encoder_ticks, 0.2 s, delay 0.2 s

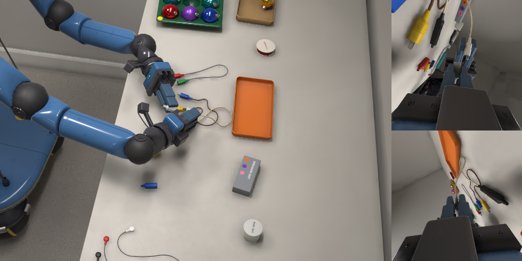R joints 12 54 41 72 -77 23, 799 -155 76, 44 86 -28, -33 -13 -93, 12. L joints -18 34 70 64 -41 49, 733 -140 79, 58 -81 -8, 32 13 94, 13. Torso joints 467. Camera 950 -1210 1398, -8 60 -79, 97 22 7
2182,2663,2513,2869,1174,2305,12,1838,2439,2850,2778,1584,2602,13,467

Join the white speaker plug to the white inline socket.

2187,2620,2576,2860,1170,2331,0,1838,2440,2849,2778,1584,2601,0,467
